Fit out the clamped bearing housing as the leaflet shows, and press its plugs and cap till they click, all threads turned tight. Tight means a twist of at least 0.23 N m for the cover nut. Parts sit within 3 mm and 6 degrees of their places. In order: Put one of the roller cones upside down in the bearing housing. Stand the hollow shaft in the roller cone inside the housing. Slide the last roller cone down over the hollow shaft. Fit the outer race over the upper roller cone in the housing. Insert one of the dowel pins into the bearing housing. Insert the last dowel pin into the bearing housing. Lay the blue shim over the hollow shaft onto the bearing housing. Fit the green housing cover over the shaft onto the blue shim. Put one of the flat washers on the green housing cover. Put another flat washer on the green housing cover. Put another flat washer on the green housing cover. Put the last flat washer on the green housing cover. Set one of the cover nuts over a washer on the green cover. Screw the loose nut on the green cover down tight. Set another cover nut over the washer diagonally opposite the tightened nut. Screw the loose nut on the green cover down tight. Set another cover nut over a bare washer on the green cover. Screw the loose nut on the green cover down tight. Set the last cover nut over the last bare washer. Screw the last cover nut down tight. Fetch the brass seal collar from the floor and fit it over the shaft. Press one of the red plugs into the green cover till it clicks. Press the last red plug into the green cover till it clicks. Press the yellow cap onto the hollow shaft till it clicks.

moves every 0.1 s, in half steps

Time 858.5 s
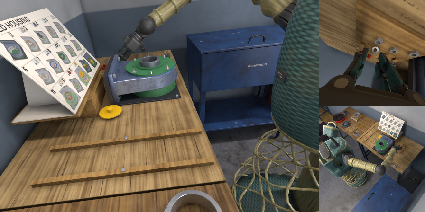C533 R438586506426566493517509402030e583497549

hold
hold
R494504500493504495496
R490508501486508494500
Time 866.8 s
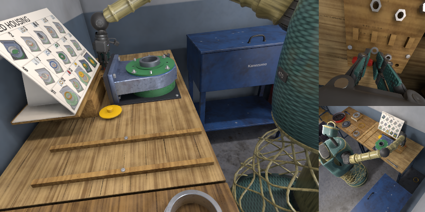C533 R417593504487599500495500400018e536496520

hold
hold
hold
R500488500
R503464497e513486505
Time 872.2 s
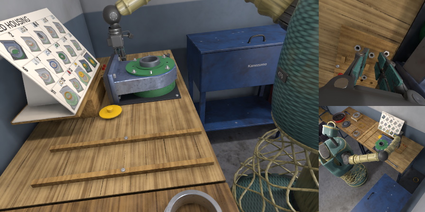C533 R443587496500600500514500401028e551487528

hold
R500514500500500500492
R500526500
R500532500
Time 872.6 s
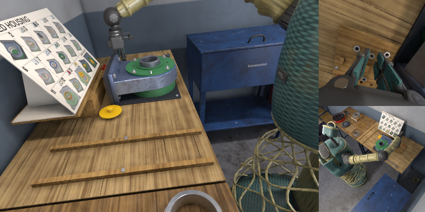C533 R443589496500600500514500401022e550488528

R500526500500498500500
R501514499
R501502499500500500488
hold
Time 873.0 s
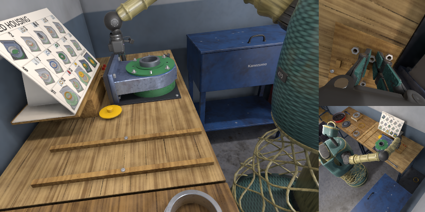C533 R443594496500600500515500401013e549490528

hold
hold
hold
R501500499500500500504
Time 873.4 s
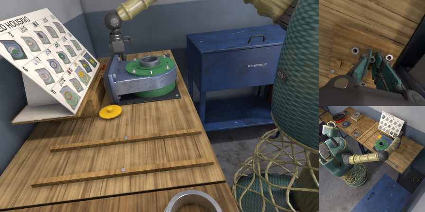C533 R443594496500600500514499401013e549490528

hold
hold
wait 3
R500478497
R503456494500498500500e511488503
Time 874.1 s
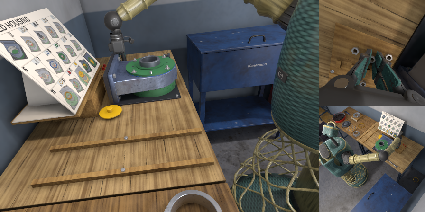C533 R443592496500600499514499401013e550489528

R508434488500490500500e518482505
R512424481500476500500e522474504
R518420472500456500500e524472502
R524420464501438499500e524478505
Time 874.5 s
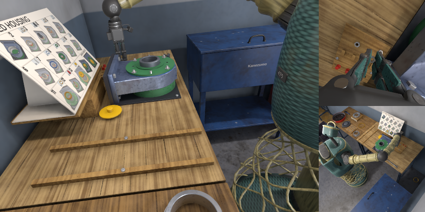C533 R445577493500600499533499405013e555484529

R532428455501424499500e524484508
R535438446501418499500e521488508
R539452439499414499500e518492508
R541464438499412499500e515496508
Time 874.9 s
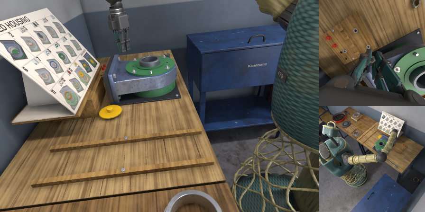C533 R453563482500600500581500441013e560481531

R541480441500414497500e510502507
R539490442501416499500e505506506
R535500449499420499500e503510506
R530508456499426499500e500512506
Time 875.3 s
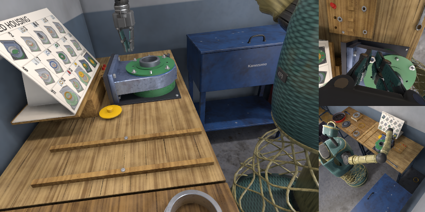C533 R461560469500600500600500501013e561482532

R523512466499438499500e497514506
R515514475500450500500e496512504
R511512482500466500500e497510503
R511512485500480500500
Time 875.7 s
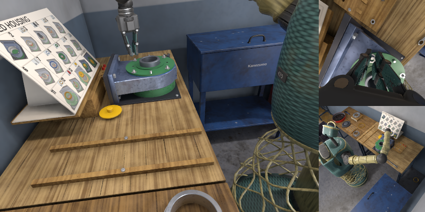C533 R465563464500600500592500538013e561484533

hold
hold
R500500500
hold
R501502499
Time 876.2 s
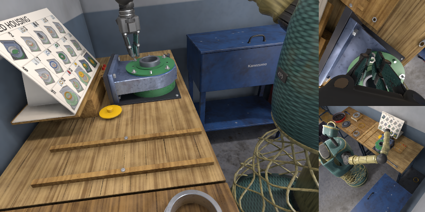C533 R466564463500600500591500542013e561485533

R501508499
R501512499
R500514500
R500514500
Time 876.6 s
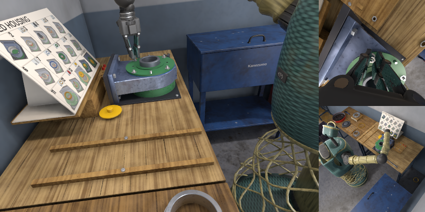C533 R466567463500600500591500542013e560485534

R499512499
R499508499
R501506499500508500500
R501506499500518500500
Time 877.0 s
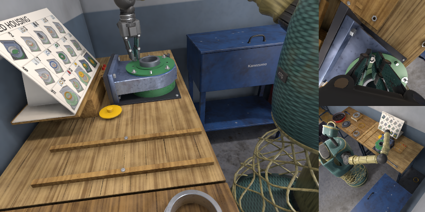C533 R466568463500600500592500539013e560485533

R501506499500532500500
R501506499500546500500e497496497
R501506499500564500500
R501506499500576500500
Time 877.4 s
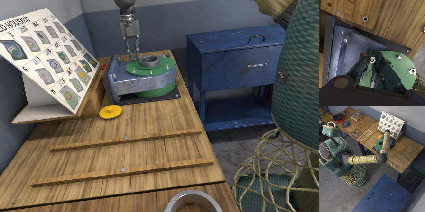C533 R466568463500600500600500507013e560483533

R501506499500580500500e499484490
R500506500499580499500
R500506500499568499500
R501506499500554500500e499490493
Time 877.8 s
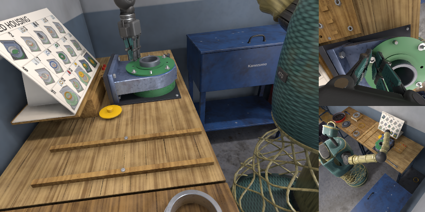C533 R466568463500600499588499453013e560479530

R501504499500538500500
R500504500500526500511
hold
hold
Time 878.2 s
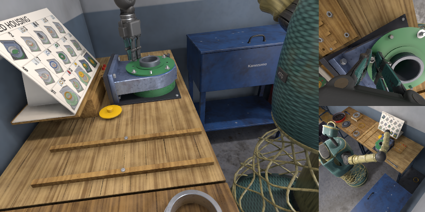C533 R466568463500600500577500436013e561478530

hold
hold
R500500497
hold
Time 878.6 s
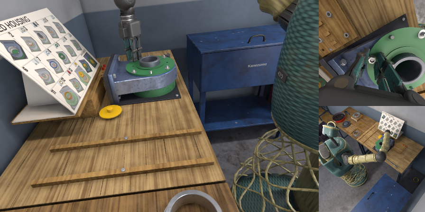C533 R466569463500600500577500436024e560478530

R493500490
R487502482
R484502479
R488502481
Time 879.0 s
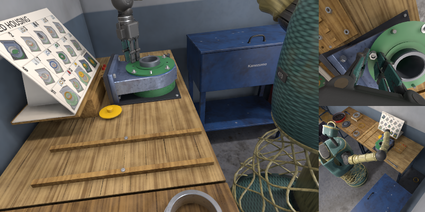C533 R464569460500600500577500436024e557477527

R495500483
R507500490
R534500526e537510531
R558500558e564522555
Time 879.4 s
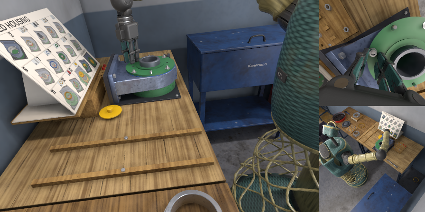C533 R465570460500600500577500436025e559477528

R540498558
R499498528
R457498474
R441500435e433486448
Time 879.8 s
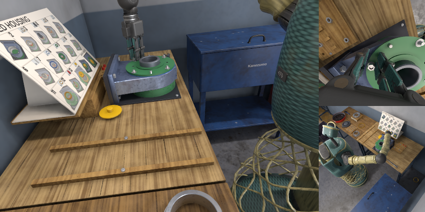C533 R467569466501600499577499436026e561479531

R459500440e452490463
R501500472e493494493
R546498526e541504530
R561498561e571514554
